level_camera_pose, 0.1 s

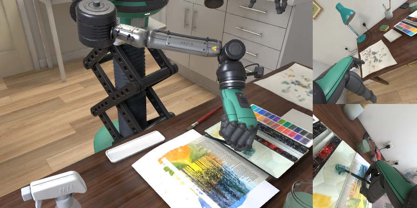R 172 444 493, -31 94 -15, 43 0 -90, 0, tips 18 35 106, 19 53 108, 6 43 67, -10 42 59, -22 41 54. L 420 271 1098, 0 100 0, -72 0 69, 96, tips 15 12 123, 21 -106 124, 4 -106 125, -13 -107 122, -28 -104 102. Base. Camera 1270, 0 55 84, 100 0 0
R543611373469594485543500410000t500500500i500500500m500500500r500500500l500500500 L605568525500600500428500569096t500500500i500500500m500500500r500500500l500500500 B500500500

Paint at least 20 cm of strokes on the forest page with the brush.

R543611374469594485543500410000t500502499i500497498
